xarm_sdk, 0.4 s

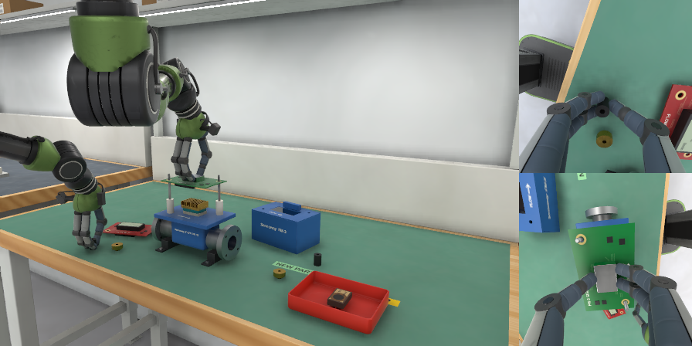R 494 -60 202, 0 0 -100, -99 13 0, 25, tips 0 -20 145, 12 21 146, -12 21 146. L 393 189 19, 0 0 -100, 97 23 0, 7, tips 0 12 145, 12 -10 146, -12 -13 146. Base. Camera -292 -606 404, 89 42 -21, 42 -91 0
right.set_servo_cartesian([494.1, -60.4, 202.2, -180.0, 0.0, -97.5])
right.set_gripper_position(166)
right.move_thumb(0.0, -20.4, 145.5)
right.move_index(11.5, 21.4, 146.1)
right.move_middle(-11.5, 21.4, 146.1)
left.set_servo_cartesian([392.5, 189.4, 18.8, 179.9, 0.0, 103.1])
left.set_gripper_position(45)
left.move_thumb(0.0, 12.3, 144.8)
left.move_index(11.5, -9.6, 146.3)
left.move_middle(-11.5, -13.4, 146.3)
base.move(0.0, 0.0, 0.0)

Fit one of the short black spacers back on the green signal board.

right.set_servo_cartesian([494.4, -60.9, 192.9, -180.0, 0.0, -97.5])
right.set_gripper_position(67)
right.move_thumb(0.0, -5.8, 140.7)
right.move_index(11.5, 9.6, 142.3)
right.move_middle(-11.5, 9.7, 142.4)
left.set_servo_cartesian([392.5, 189.5, 18.6, 179.9, 0.0, 103.1])
left.set_gripper_position(0)
left.move_thumb(0.0, 5.7, 142.6)
left.move_index(11.5, -3.7, 144.2)
left.move_middle(-11.5, -7.4, 144.3)
base.move(-0.2, 0.0, 0.0)
